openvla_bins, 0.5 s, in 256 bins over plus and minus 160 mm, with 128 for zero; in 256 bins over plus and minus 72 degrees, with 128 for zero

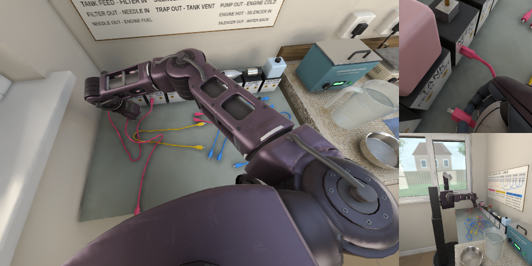R -292 -87 593, -56 15 82, 83 12 55, 2, tips 15 30 90, 15 50 91, 5 38 52, -8 37 47, -19 36 42. Base. Head -19 62. Camera 521, 0 -47 -88

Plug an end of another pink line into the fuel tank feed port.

129 129 130 128 129 128 0 127 123 132 127 132 132 128 128 128 128 128 128 128 128 128 128 128 128 128 128
